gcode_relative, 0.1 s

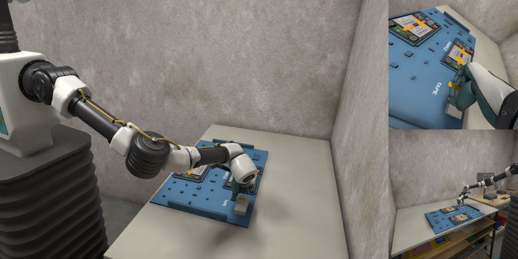R 362 -605 35, -2 12 -99, 98 17 0, 7, tips 17 31 106, 18 63 108, 6 44 74, -10 41 66, -21 39 59. Base. Camera -434 -900 682, 79 47 -40, 51 -86 0

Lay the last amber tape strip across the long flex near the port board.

G91 G1 X0.0 Y0.0 Z0.0 A0.0 B0.0 C0.0 S6.8
